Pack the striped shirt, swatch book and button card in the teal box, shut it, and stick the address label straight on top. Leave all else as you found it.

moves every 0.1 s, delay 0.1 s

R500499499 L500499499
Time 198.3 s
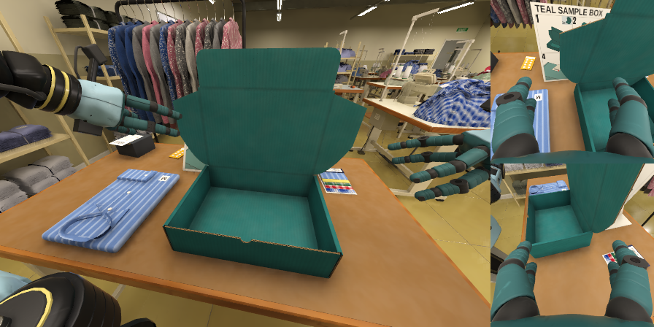C532 R580543318422553534541502591111t519434631i519566631m481566631r481434631e614554235 L448529340535556575593488465112t519566631i519434631m481434631r481566631e383554273 E530532

R500498499 L500498499
R500495499e500496500 L500495499e500496500
R500491499e500491500 L500491499e500491500
R500485499e500486500 L500485498e500485499
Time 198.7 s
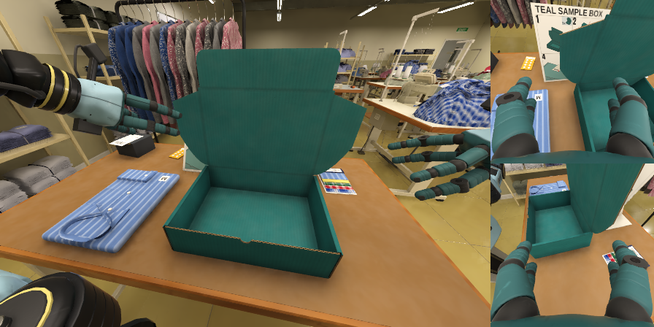C532 R580543318422553534541502591111t519434631i519566631m481566631r481434631e614555235 L448528340535556575593488465112t519566631i519434631m481434631r481566631e383554274 E530532

R500481498e500481500 L500480498e500480500
R500476498e500477501 L500475498e500476502
R500471499e499473501 L500471499e501473503
R500470499e499473502 L500471499e501474506
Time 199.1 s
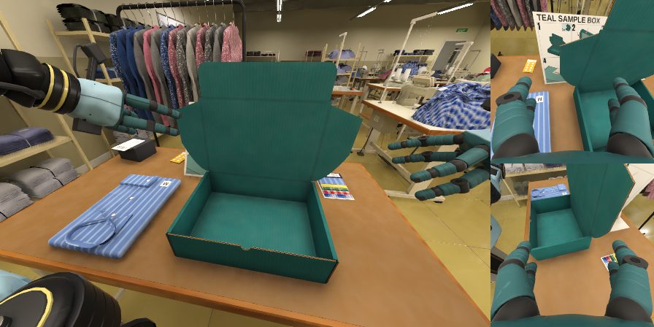C532 R580543318422553534541502591111t519434631i519566631m481566631r481434631e614555235 L448528340535556575593488465112t519566631i519434631m481434631r481566631e383555274 E530532

R500470499e499472502 L500470499e501473505
R500470499e499472501 L500470499e501472504
R500471499e500472501 L500470499e500472502
R500472498e500472500 L500472498e500472500
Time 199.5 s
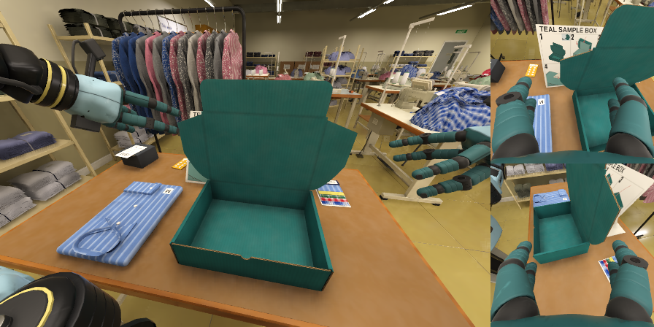C532 R581542318422553534541502591111t519434631i519566631m481566631r481434631e613555236 L448527340535556575593489465112t519566631i519434631m481434631r481566631e384555275 E530532

R500472498e500472500 L500472498e500472499
R500474498e500474500 L500473499e500473500
R500475499e500475500 L500474499e500474500
R500474499e500474501 L500473499e500474500
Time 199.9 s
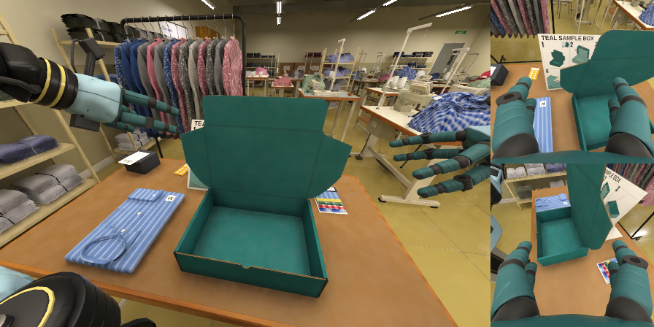C532 R581542318422553534541502591111t519434631i519566631m481566631r481434631e614554236 L448527340535556575593489465112t519566631i519434631m481434631r481566631e384554275 E530532

R500474499e500474501 L500474499e500474500
R500472498e500473501 L500472498e500473500
R500471498e500472501 L500471498e500472501
R500470499e500471501 L501470498e500471501
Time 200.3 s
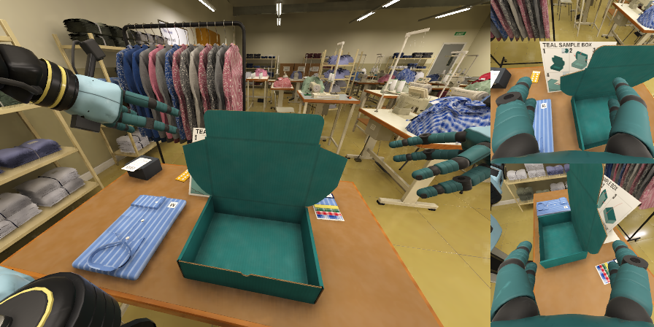C532 R581542318422553534541502591111t519434631i519566631m481566631r481434631e614555235 L448527340535556575593489465112t519566631i519434631m481434631r481566631e384555275 E530532

R500470499e500471501 L501470499e500471501
R500471499e500471500 L500471499e500471500
R500471498e500471500 L500471499e500471499
R500475498e500475500 L500475498e500475499
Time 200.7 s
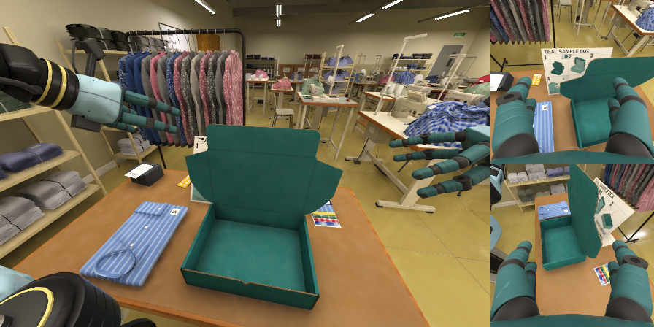C532 R581542318422553534541502591111t519434631i519566631m481566631r481434631e613555236 L448527340535556575593488465112t519566631i519434631m481434631r481566631e384555275 E530532

R500476498e500477501 L500477498e500477501
R500476499e500477501 L500476498e500477500
R500474499e500474500 L500473499e500473500
R500473499e500472500 L500472499e500472499
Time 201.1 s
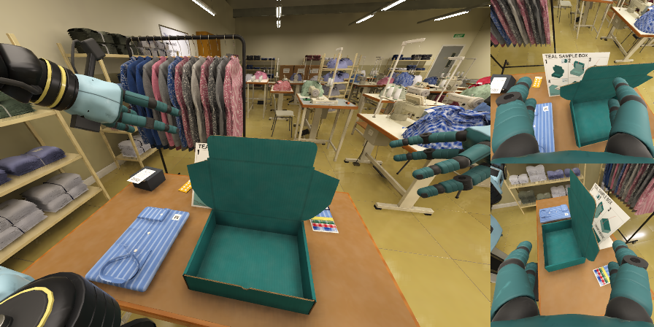C532 R581542318422553534541502591111t519434631i519566631m481566631r481434631e613555235 L448527340535556575593488465112t519566631i519434631m481434631r481566631e384555275 E530532

R500474498e500474500 L500473498e500474501
R500473498e500474501 L500474498e500474501
R500472498e500473501 L500472499e500473501
R500472499e500472500 L500472499e500471499
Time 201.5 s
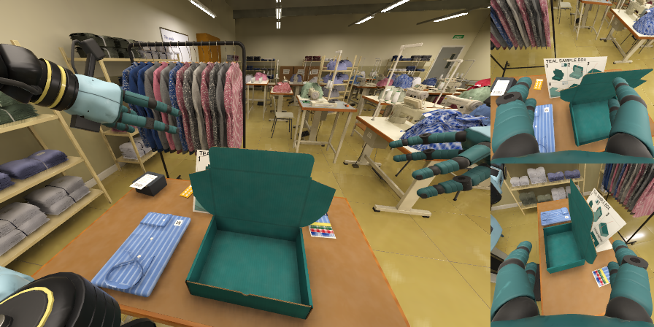C532 R581542318422553534541502591111t519434631i519566631m481566631r481434631e614555235 L448527340535556575593488465112t519566631i519434631m481434631r481566631e384555275 E530532

R500474499e500473499 L500474498e499472496
R500479498e501476499 L500478498e499475494
R500484498e501482499 L500484498e499482495
R500489498 L500489498e500487498
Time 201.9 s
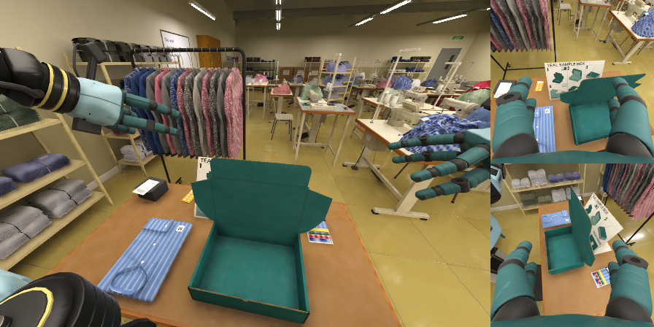C532 R580543318422553534541502591111t519434631i519566631m481566631r481434631e614555235 L448528340535556575593488465112t519566631i519434631m481434631r481566631e383555274 E530532

Le500494501
L500497499
hold
hold
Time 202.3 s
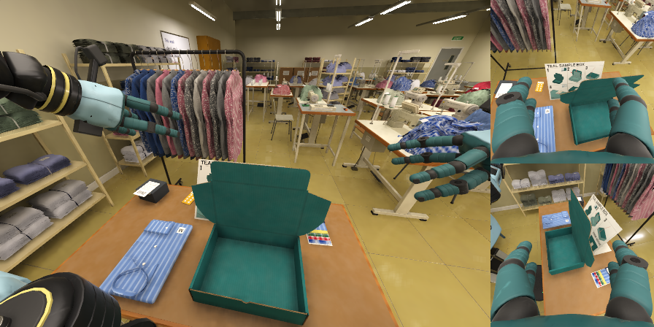C532 R580544318422553534541502591111t519434631i519566631m481566631r481434631e614555235 L448529340535556575593489465112t519566631i519434631m481434631r481566631e383554273 E530532

hold
B500500502
B502498509
B505495521
B509492535
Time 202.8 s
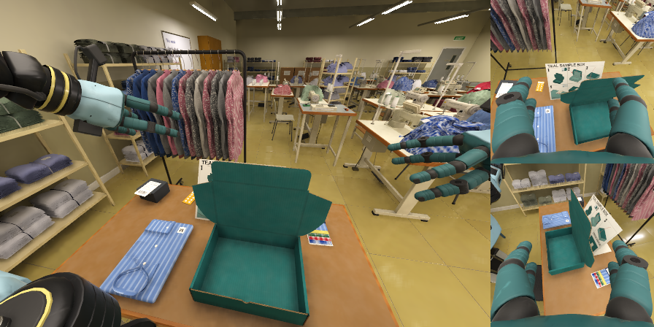C532 R580544318422553534541502591111t519434631i519566631m481566631r481434631e614555235 L448529340535556575593488465112t519566631i519434631m481434631r481566631e383554273 E530532

B512490548
B515488559
B517486567
B519484573
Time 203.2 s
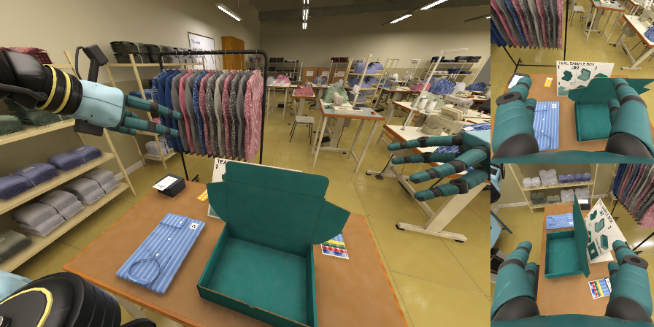C532 R581544318422553534541502591111t519434631i519566631m481566631r481434631e614554235 L448529340535556575593489465112t519566631i519434631m481434631r481566631e383554273 E530532

B519484576
B519484577
B519485574
B518485569
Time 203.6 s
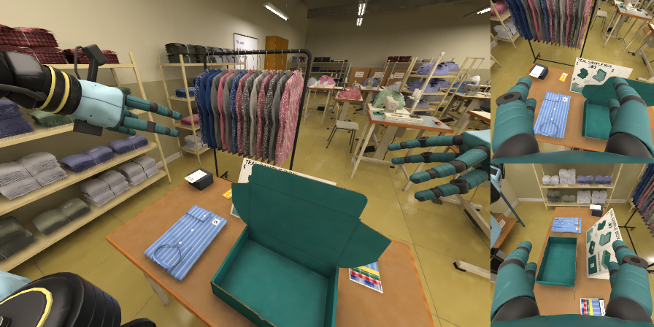C532 R580544318422553534541502591111t519434631i519566631m481566631r481434631e614554235 L448529340535556575593489465112t519566631i519434631m481434631r481566631e383554273 E530532

B516487562
B513489553
B510492541
B506494528
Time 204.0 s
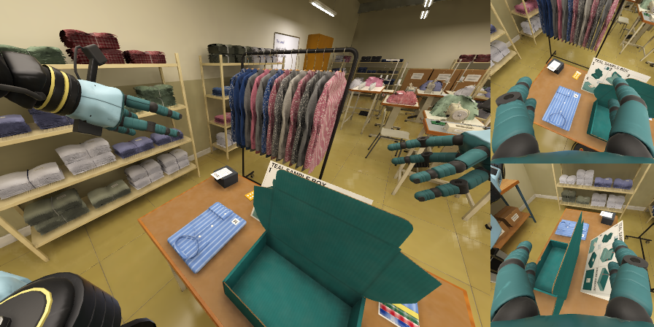C532 R580544318422553534541502591111t519434631i519566631m481566631r481434631e613554235 L448529340535556575593489465112t519566631i519434631m481434631r481566631e383554273 E530532

B503497514
hold
hold
hold
